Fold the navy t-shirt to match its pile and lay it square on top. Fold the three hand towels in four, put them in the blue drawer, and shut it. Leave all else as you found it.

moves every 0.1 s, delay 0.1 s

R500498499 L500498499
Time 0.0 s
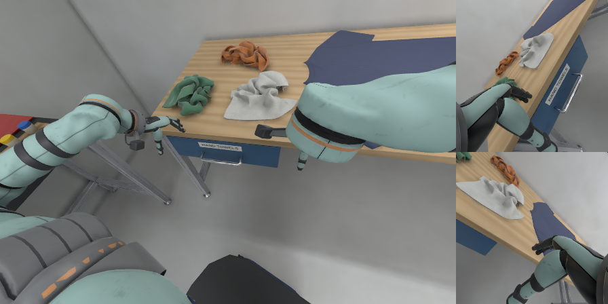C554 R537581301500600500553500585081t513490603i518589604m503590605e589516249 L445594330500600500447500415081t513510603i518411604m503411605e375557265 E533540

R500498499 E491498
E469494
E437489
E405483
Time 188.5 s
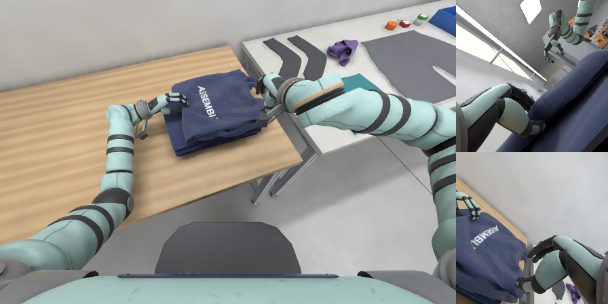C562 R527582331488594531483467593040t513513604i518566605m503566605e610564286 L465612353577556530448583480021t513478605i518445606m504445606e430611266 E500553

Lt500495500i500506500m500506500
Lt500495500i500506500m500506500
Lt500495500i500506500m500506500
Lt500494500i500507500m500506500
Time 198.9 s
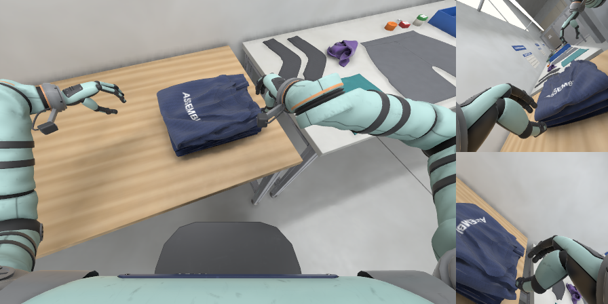C562 R527583331488594531483467593040t513513604i518566605m503566605e610564287 L423591335537589525440544433029t513481605i518440605m503440605e391598247 E500553

L498487500497490508500
L499488500498490507500e494490504
L499490500498492506500e496492505
L500492500499495504500
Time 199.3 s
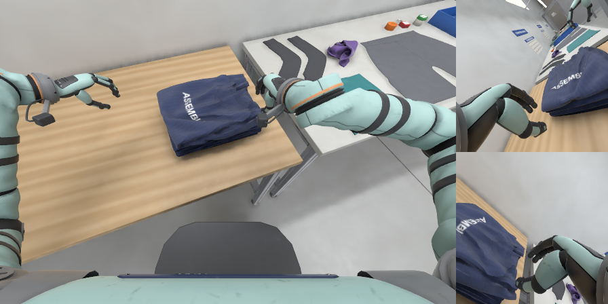C562 R527583331488594531483467593040t513513604i518566605m503566605e610564287 L421586336522594526447534423029t513481605i518440605m503440605e387592248 E500553

L500495500500497502500
L501498499500499501500
L501498499
hold
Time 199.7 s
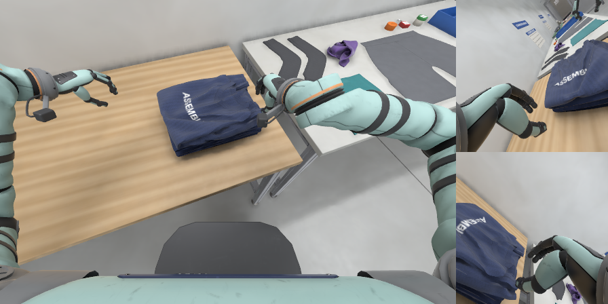C562 R527583331488594531483467593040t513513604i518566605m503566605e610564287 L421585336517595526449531420029t513481605i518440605m503440605e386591248 E500553

B500499500
B503492500
B509480499
B514467499
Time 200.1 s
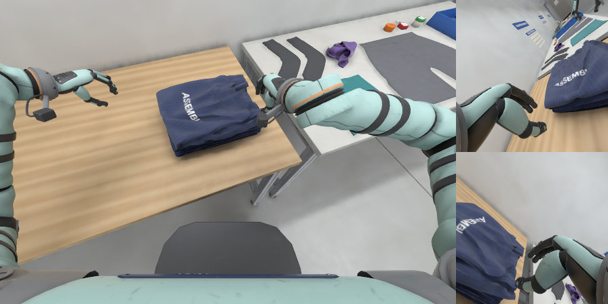C562 R528582331488594532482467593040t513513604i518566605m503566605e611564287 L421585337518595526449532420029t513481605i518440605m503440605e387591249 E500553

B518456498
B520450498
B520450498
B519454498
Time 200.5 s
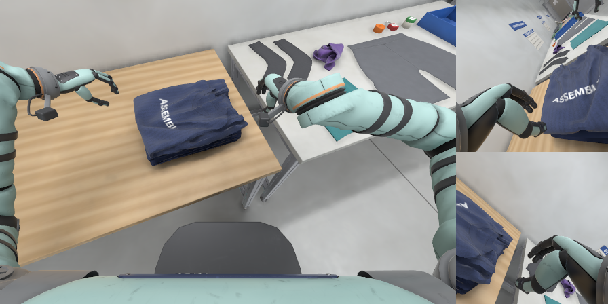C562 R528583331487594531483467593040t513513604i518566605m503566605e607564285 L421585337517595526449531420029t513481605i518440605m503440605e382590248 E500553

B516462498
B511474499
B505489500
hold
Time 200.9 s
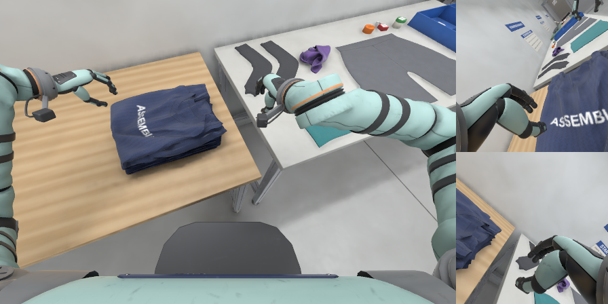C562 R527583330487594531483467593040t513513604i518566605m503566605e607564285 L420584336517595526449531420029t513481605i518440605m503440605e383590247 E500553

hold
R495498498500499499500t500502500i500499500 L503499505499497500500t500504500i500496500m500496500 B500500500
R495500500499498499500t500509499i500494499m500497499 L513498514498494501500
R491501501497497499500t500503500i500498500m500499500 L518498522497491502500t500503500m500497500
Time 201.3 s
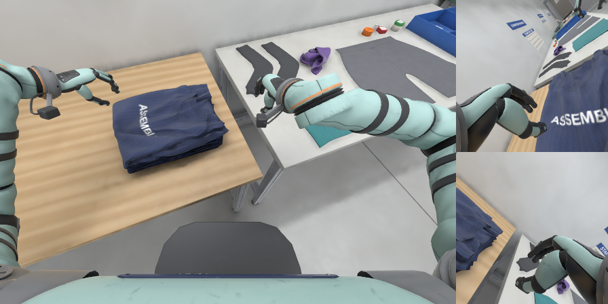C562 R527582331488594531481467593039t513514604i518565605m503566605e611564288 L423585339516595526452530418032t513483605i518439605m503438605e387590250 E500553

R485501500497497498500t500510499i500493500m500496500 L520499526496488502500
R480501498497496498500t500497501i500502501m500500501 L519500525496487502500e513494532
R479501497497496498500i500502500 L518501524496487502500e517496532
R479503497497496498500 L519501523496487502500e519495532
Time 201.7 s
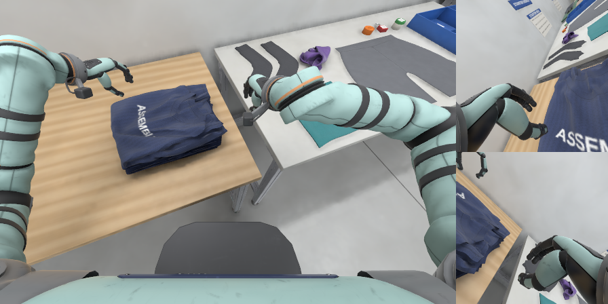C562 R519584330490596526475472593030t513519604i518561605m503563605e603564291 L430585349509597521466523409036t513485605i518436605m503436605e389587261 E500553

R479503498498496498500 L521501522496487502500e521495531
R479505498497496498500 L522503522496486503500
R478505498497496498500 L521504521496487503500
R477506497497496498500 L520504519496487502500
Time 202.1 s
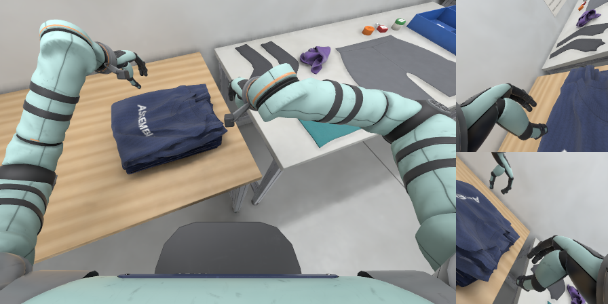C562 R509586330492597521469478592036t513515605i518564605m503564605e594565296 L438588359502599515485515402036t513485605i518436605m503436605e398585274 E500553

R477506497497496498500 L521505517496487502500
R476507497496495497500 L521505516497488501500
R476508498494494497500 L521507515498489501500
R475512498492493497500 L521512514499491500500
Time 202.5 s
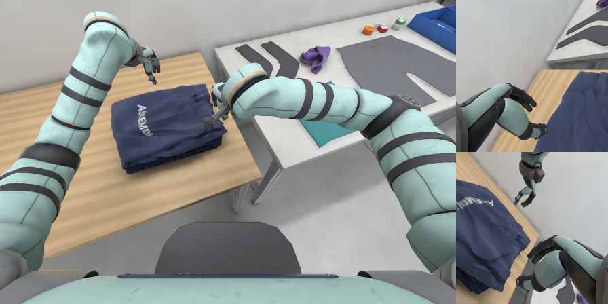C562 R498590329495599514462485591036t513515605i518564605m503564605e584565300 L446591367498600509503509400036t513485605i518436605m503436605e409583285 E500553

R473516498490493496500 L521516513499492499500
R472518498489493496500 L520519512500492499500
R473520498490493496500 L519521511500493500500
R477517498492494497500 L516518508500495500500
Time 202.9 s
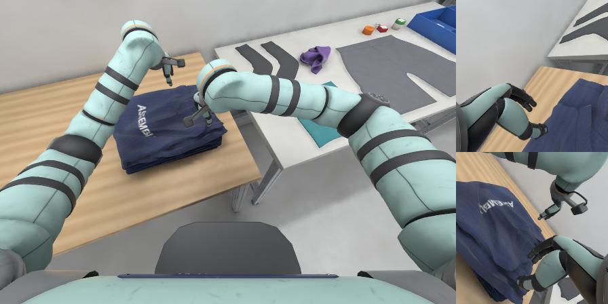C562 R486598328501600498452502588036t513515605i518564605m503564605e572566302 L455599374497600507516507402036t513485605i518436605m503436605e419583290 E500553

R484512497494495498500 L512512505501496499500
R492506498 L506505502
L503501499
L501499498500500500500
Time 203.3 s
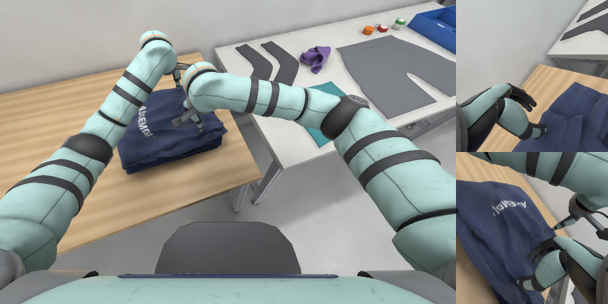C562 R480603327505599491447510584036t513515605i518564605m503564605e564568302 L459604376498600507521507402036t513485605i518436605m503436605e425585291 E500553

hold
hold
R501500498 L501500499
R501503498 L501502499
R501506498 L501504499
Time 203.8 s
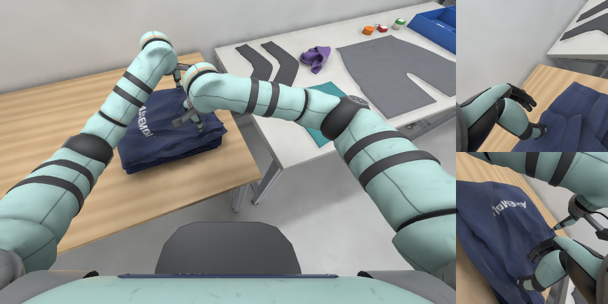C562 R480604327504600491447510584036t513515605i518564605m503564605e564568302 L459604376498600507521507402036t513485605i518436605m503436605e425585291 E500553

R501507498 L501506499
R501508498 L501508498
R501509498 L500508498
R501509498 L500507499
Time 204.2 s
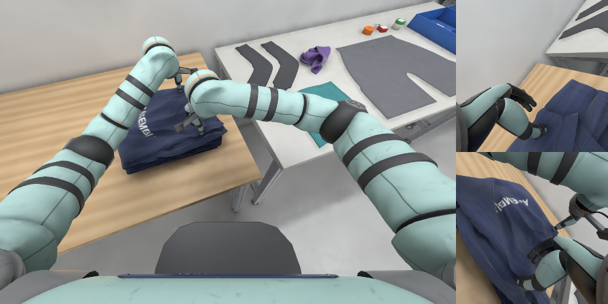C562 R480607327504600491447510584036t513515605i518564605m503564605e565570301 L459608376498600507521507402036t513485605i518436605m503436605e425586290 E500553

R501508498 L501507499
R501506498 L502505499
R501504498 L501503499
hold
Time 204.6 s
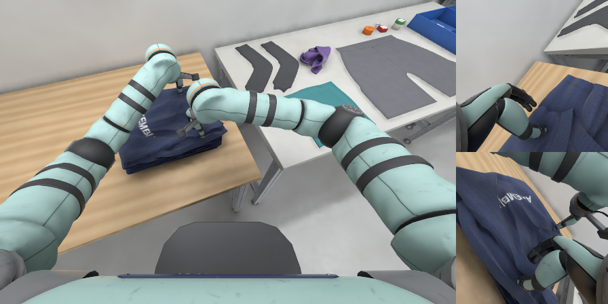C562 R481611326504600491447510584036t513515605i518564605m503564605e565573300 L460611376498600507521507402036t513485605i518436605m503436605e425587290 E500553

R500499499
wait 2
Lt500501500
Rt500503500i500498501m500497500 Lt500497500i500502500m500503500
Rt500506500i500496501m500495500 Lt500494500i500505500m500505500
Ri500495500m500495500 Lm500505500
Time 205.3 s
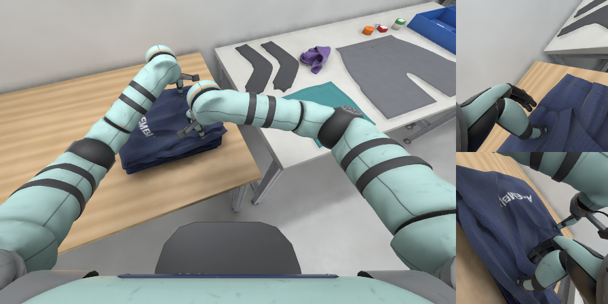C562 R480612326504600491447510584035t513516605i518564605m503563605e565573300 L459612376498600507521507402035t513485605i518437605m503437605e425587289 E500553

Rt500505500i500493500m500494500 Lt500495500i500505500m500506500
Rt500505500i500493500m500494500 Lt500495500i500505500m500506500
Rt500505500i500494500m500494500 Li500505500m500506500
Rt500505500i500493500m500494500 Lt500496500i500505500m500506500
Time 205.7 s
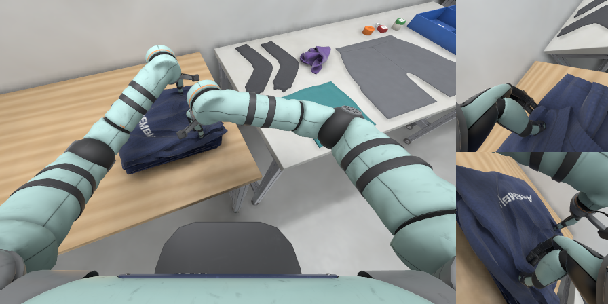C562 R480612326504600491447510584022t513522605i518557606m503557606e565573300 L459612376498600507521507402022t513478605i518443605m504444606e425587289 E500553

Rt500505500i500492500m500494500 Lt500496500i500505500m500506500
Rt500505500i500492500m500494500 Lt500495500i500505500m500506500
Rt500505500i500491499m500494500 Lt500495500i500505500m500506500
Rt500506500i500491499m500494500 Lt500495500i500505500m500506500
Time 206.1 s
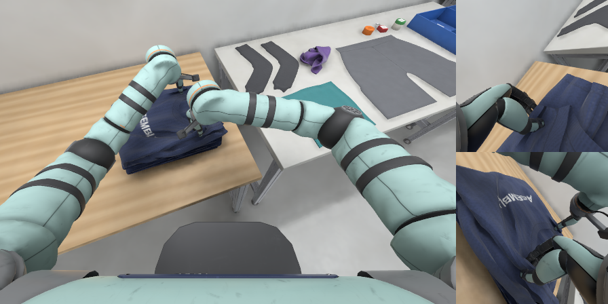C562 R480612326504600491447510584010t513528605i518550606m503550606e565573300 L459612376498600507521507402012t513474605i518449605m504451606e425587289 E500553

Rt499506499i500492498m500493499 Lt500494500i500505500m500506499
Rt499507499i500493498m500493499 Lt500494499i500506500m500507499
Rt499504499m500493499 Lt499493499i500506500m500507499
Rt500509497i499495498m501497498 Lt499494499i500507499
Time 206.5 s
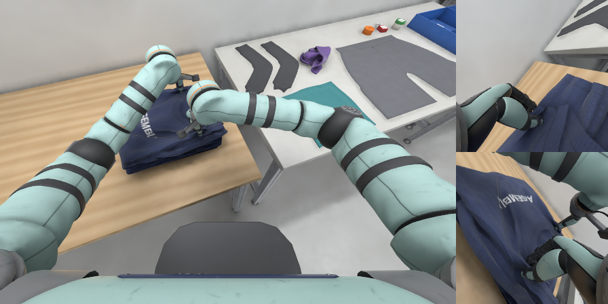C562 R480612326504600491447510584002t513529606i519544606m503544606e565573300 L459612376498600507521507402003t513470605i518453606m503456606e425587289 E500553

Rt501522492i498487495m501493496 Lt500496499i500507498m500504498
Rt503532485i497480490m501490493 Lt501483495i499511496m501507496
Rt503535482i496477488m501488493 Lt502472488i498517492m501511494
Lt504463481i497523488m502514492
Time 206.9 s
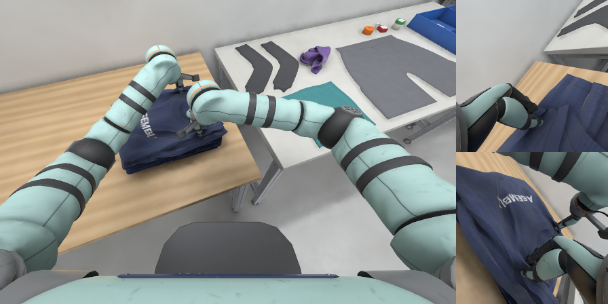C562 R480612326504600491447510584001t514529606i520543606m504543606e565573300 L459612376498600507521507402002t513471606i518456606m503458607e425587289 E500553

hold
Rt504535482
L501499499t504465482
hold
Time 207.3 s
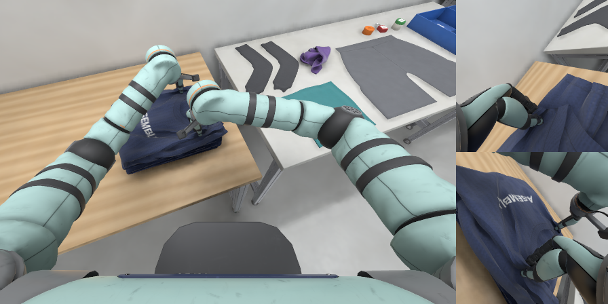C562 R480612326504600491447510584000t513530605i518543606m503542606e565573300 L459612376498600507521507402000t513470606i518457606m503458607e425587289 E500553

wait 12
R502497499 L501496499
R502495499 L502494499
R502492500 L503492499
R503490500 L503490500
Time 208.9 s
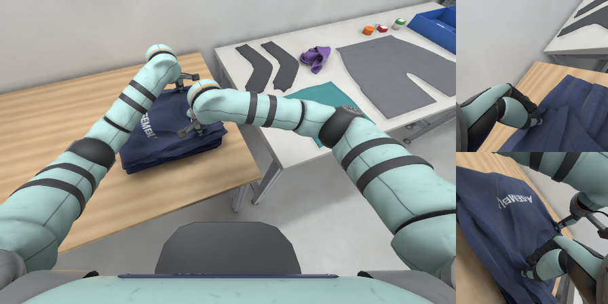C562 R481611326504600491447510584000t513530605i518543606m503542606e565573300 L460611376498600507521507402000t513470606i518457606m502458607e425587290 E500553

R503489499 L503489500
R503490499 L503489499
R503492499 L503491499
R503493499 L502493499
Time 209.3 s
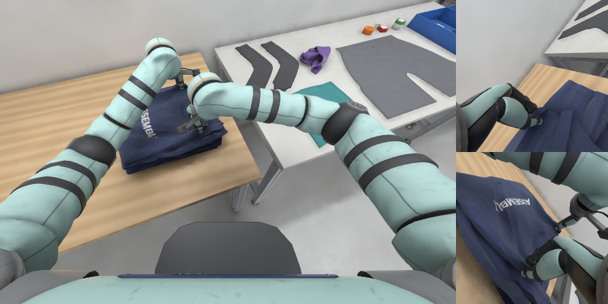C562 R482608327504600491447510584000t513530605i518543606m503542606e566571301 L461607376498600507521507402000t513470606i518457606m502458607e426586291 E500553

hold
L501497499
hold
R500498499
hold
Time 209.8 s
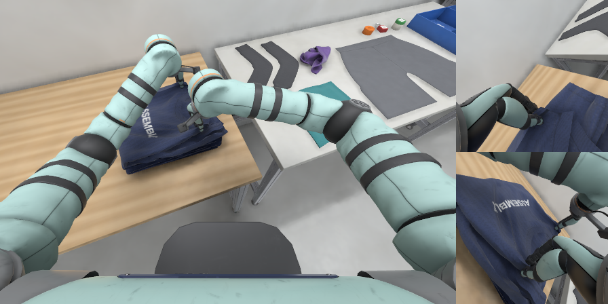C562 R482606327504600491447510584000t513530605i518543606m503542606e567570301 L461606377498600507521507402000t513470606i518457606m502458607e427585291 E500553

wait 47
R503499499 L503498500
R506499500 L505498501
R509499501 L508499502
R510499501 L510499503
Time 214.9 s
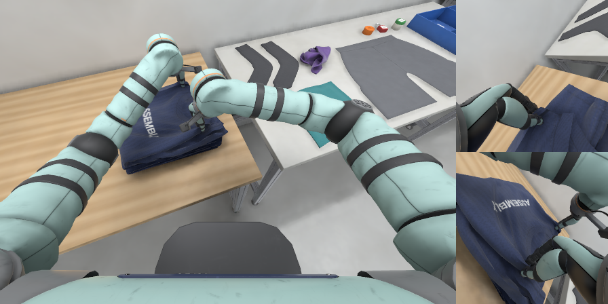C562 R484606327504600491447510584000t513530605i518543606m503542606e568570301 L463606377498600507521507402000t513470606i518457606m502458607e428585292 E500553

R511499501 L510499503
R511500500 L510500503
R510501500 L510501502
R509503501 L509503502
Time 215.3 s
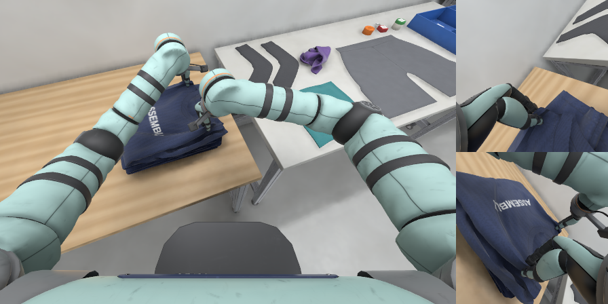C562 R488607328504600491447510584000t513530605i518543606m503542606e572570300 L467607379498600507521507402000t513470606i518457606m502458607e431584293 E500553

R508505501 L508505502
R506507500 L506506501
R504506500 L504505500
R503504500 L503503499
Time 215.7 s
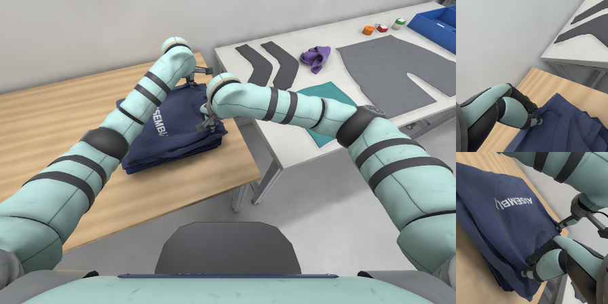C562 R491610328504600491447510584000t513530605i518543606m503542606e575572299 L470610380498600507521507402000t513470606i518457606m502458607e434584294 E500553

L502501499
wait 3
Lt504466482i497522488m502513492
Rt502525489i498486493m500496496 L500498499t503475489i498514493m502506495
R501499498t500505497i500503499m500509500 Lt501496497i500497499m501492498
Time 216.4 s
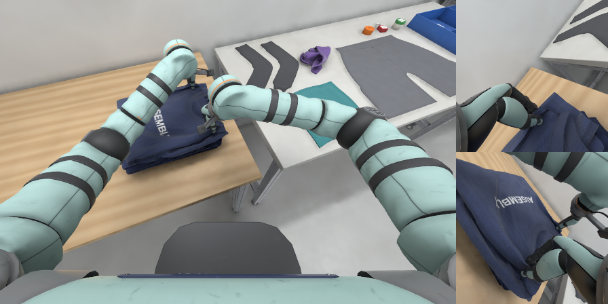C562 R491611329504600491447510584000t513530605i518543606m503542606e575573299 L470611380498600507521507402000t513470606i518457606m503458607e434584294 E500553

Rt499490499i499515500m500513500 Lt499511499i499485500m500486499
Rt499486499i498517499m501516499 Lt499514499i497483500m499485499
Rt499485500i498517499m501513500 L500498499t499516500i498484499m500487500
R500498499t500493500i499507499m500507500 Lt500507500i499493500m500494500
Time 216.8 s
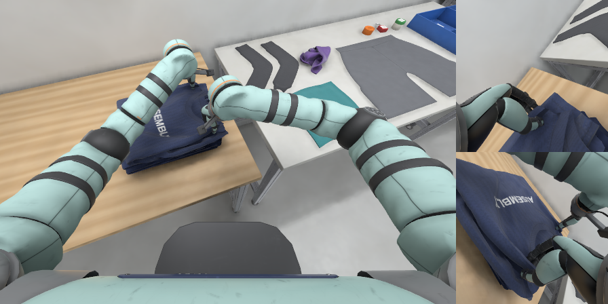C562 R492611329504600491447510584017t513525604i518554606m503554605e575573299 L470611381498600507521507402018t513476604i519446606m504445606e434584294 E500553

Ri500502500 L500498499t500502500i499498500
Lt500499500i500501500
R500498498 L500498500
R501498497i500499500
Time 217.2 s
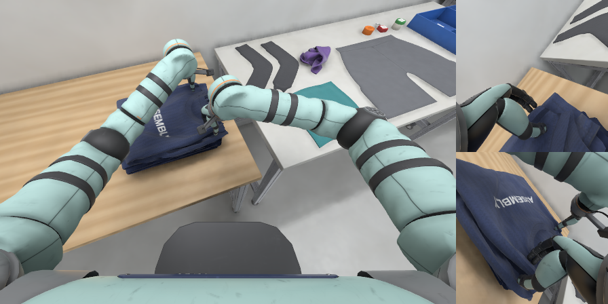C562 R491611328504600491447510584031t513517604i518562605m503561605e575573299 L470611381498600507521507402031t513483604i518439605m504439605e434584294 E500553

L500498500
R501498497 L499498500
R501498497 L499498500
R501499497 L500498500
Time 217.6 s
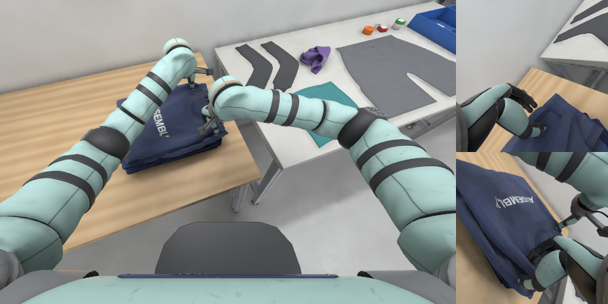C562 R492611328504600491447510584031t513517604i518561605m503561605e576573299 L470611381498600507521507402031t513482604i518440605m504439605e435583294 E500553

R501499497 L500498501
R501498497
L500498500
hold
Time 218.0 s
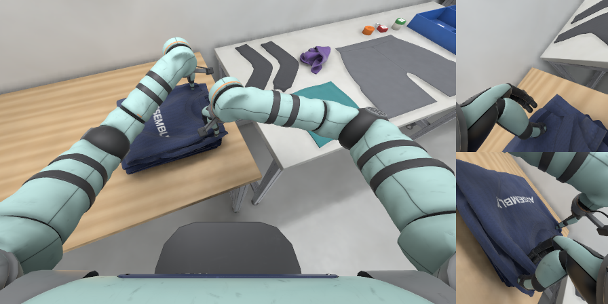C562 R492611327504600491447510584031t513517604i518561605m503561605e576573299 L470611382498600507521507402030t513482604i518440605m504439605e435583295 E500553

hold
hold
R502489497 L499489500
R504478495 L498478502
R508468495501501501500 L496467500501501501500e497485507
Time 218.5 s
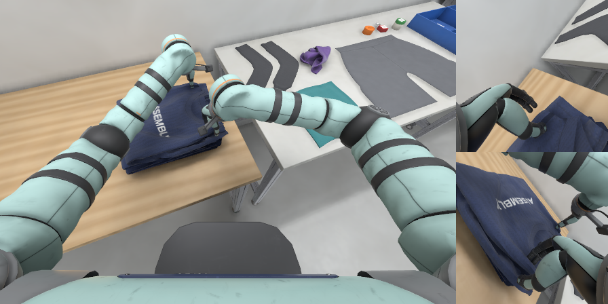C562 R493608326504600491447510584031t513517604i518561605m503561605e576572299 L469608383498600507521507402030t513482604i518440605m504439605e435582295 E500553

R514463496503503501500 L492461496
R522467500506504502500 L482464488502501501500
R528474504507505503500 L474471480502502501500
R529480506506505503500 L469479475502503502500
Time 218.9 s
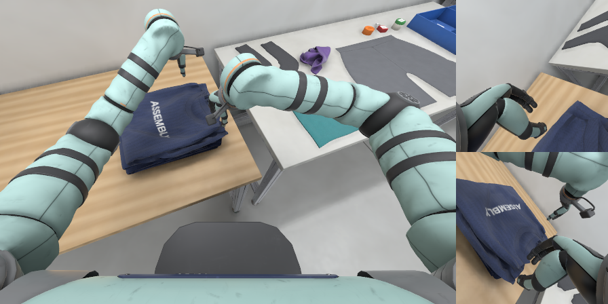C562 R500594326501600498451502587031t513517604i518561605m503561605e583564300 L463593380497599510519510402030t513482604i518440605m504439606e431578296 E500553

R529485507505504502500 L467483474502502502500
R529488507505504502500 L466486473501502501500
R528490507505504502500 L465488472501502501500
R527491507505503502500 L464490472501501501500e468503480
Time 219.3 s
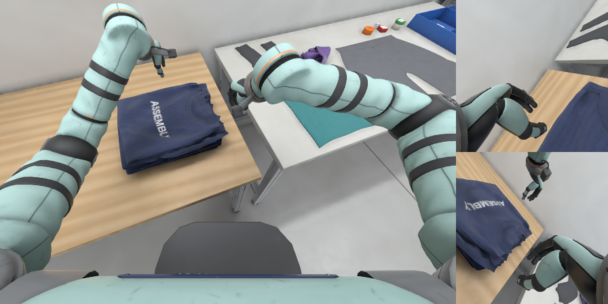C562 R513588330496600506457493590031t513517604i518561605m503561605e595562296 L449586369495599513515514402030t513482604i518440605m504439606e417582289 E500553

R527492506505503502500 L464491472501501501500
R526493505505504502500 L465491472501502502500
R524494505505504502500 L465492471501502502500
R522495505504504502500 L465493471501502501500
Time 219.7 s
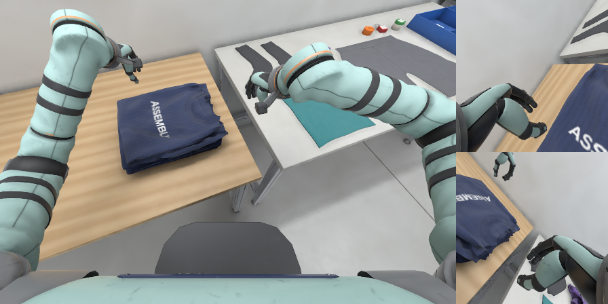C562 R524585334493599514462484591031t513517604i518561605m503561605e606562290 L433583357493598516512517402030t513482604i518440605m504439606e403584279 E500553

R521496504502504501500 L465494471
R521496503501504501500 L465494471500501501500
R521496503501504501500e513502488 L465494471501502502500
R520497503502503501500 L465495471e481502466
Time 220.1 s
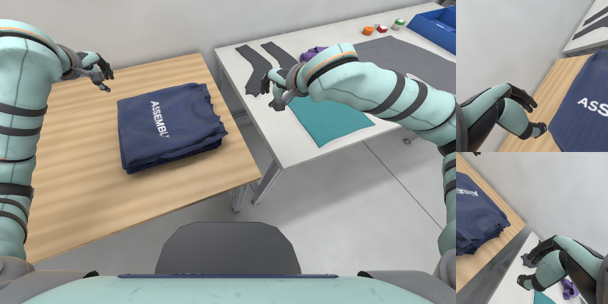C562 R534584336492598518468481593031t513517604i518561605m503561605e614561284 L418580345493598519509519402030t513482604i518440605m504439606e390584266 E500553

R519497503502503501500 L465495470501501501500e484503466
R518497503501504501500 L466495470501501501500e486503465
R517497502501504501500 L466496470501502501500e490504465
R516497501502503501500 L465497470e493505466
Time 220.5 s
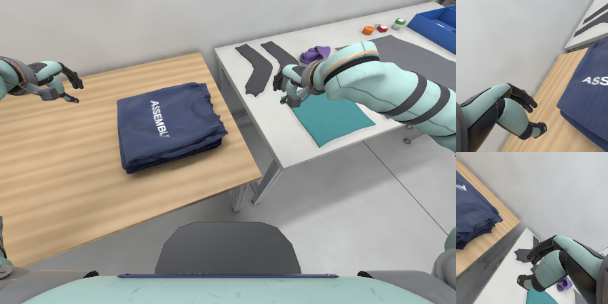C562 R542583338491598520473478594031t513517604i518561605m503561605e619561279 L403578332492597521506522403030t513482604i518440605m504439606e383585250 E500553

R516498501502503501500 L465497470500501502500e496506468
R515498501501503501500 L466497470501501502500e499507470
R514498501501503501500 L467498471501501501500e501508471
R510499500501503501500 L472499476500501501500e501506478
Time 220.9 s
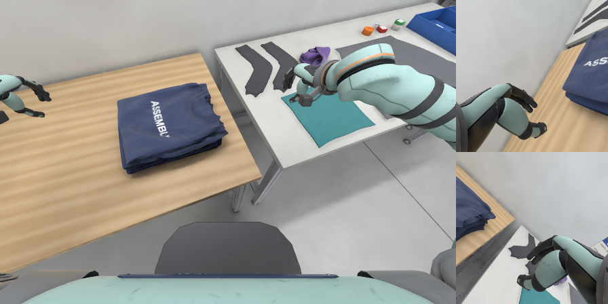C562 R548583339490597522478476594031t513517604i518561605m503561605e623560274 L388577320491597523503524403030t513482604i518440605m504439606e381588235 E500553

R507498500501503501500 L480499482500500501500
L490500490500500501500
R501499499
hold
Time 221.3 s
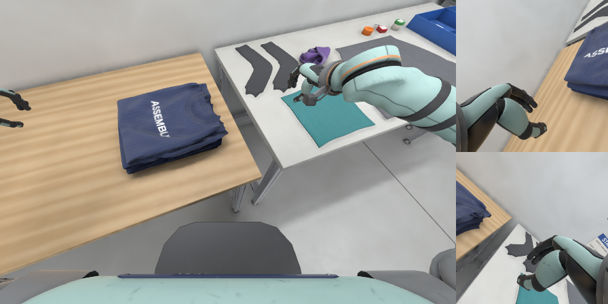C562 R551582339490597524481475595031t513517604i518561605m503561605e625560272 L380578314490597524502524403030t513482604i518440605m504439606e382591228 E500553

L500498499
L500497498
R501492498e500494499 L500492498e490478486
R501483498501500500500e499486497 L501483498501500500500e482454474
R501475497e498480496 L501476497e482443473
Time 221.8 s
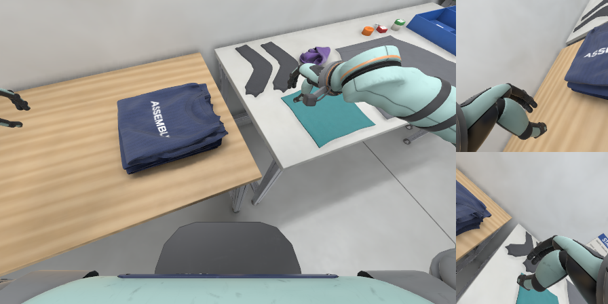C562 R551582339490597524481475595031t513517604i518561605m503561605e625559272 L380577314490597524502524403030t513482604i518440605m504439606e379587225 E500553

R500473497e497478497 L500473497e485441479
R500475499e497479497 L500475499e489447485
R501478501e497480497 L501478500e493453489
R501482501e497482496 L501481501e494457491
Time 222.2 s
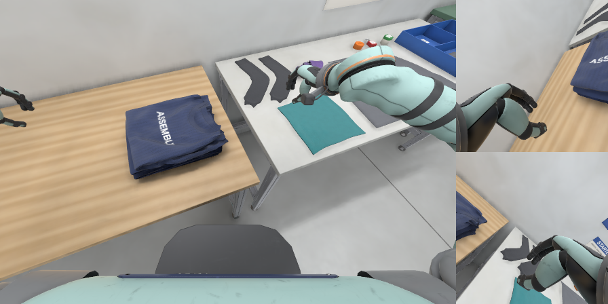C559 R551581344490596525481474595031t513517604i518561605m503561605e624560276 L380577319490596524502525403030t513482604i518440605m504439606e373572221 E500553

R501487500e497485496 L500485500e496461492
Re498493497 L501493499e498472494
R501499499500500500500 L501498499500500500500e498486497
Le499496500
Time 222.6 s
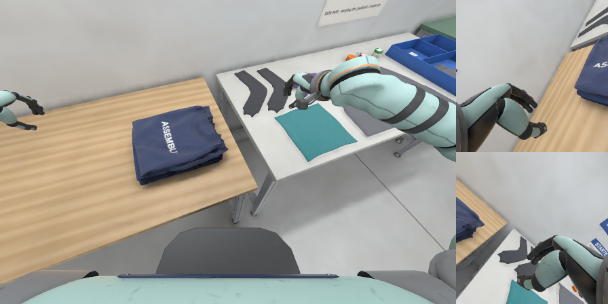C558 R551585348490597524481474595031t513517604i518561605m503561605e623563278 L380580323490596524502525403030t513482604i518440605m504439606e371565221 E500553

L500498500
hold
hold
B500502500
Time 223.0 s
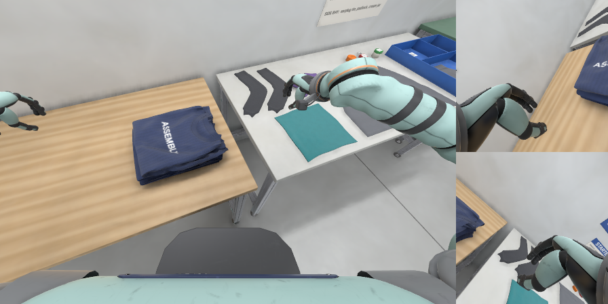C558 R551586348490597524481475595031t513517604i518561605m503561605e623563278 L380580323490597524502524403030t513482604i518440605m504439606e371564220 E500553

B499506501
B497510503
B496515504
B496520504
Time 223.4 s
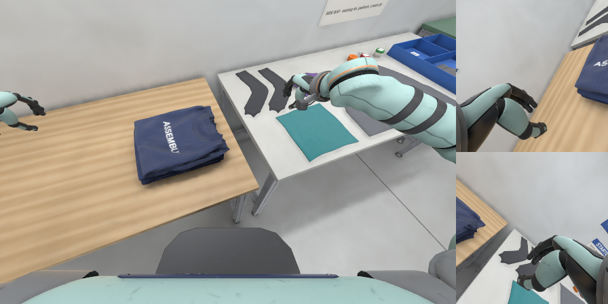C558 R551586348490597524481474595031t513517604i518561605m503561605e622563278 L380580323490597524502524403030t513482604i518440605m504439606e370564220 E500553

B495524505
B494528506
B493532507
B492536508
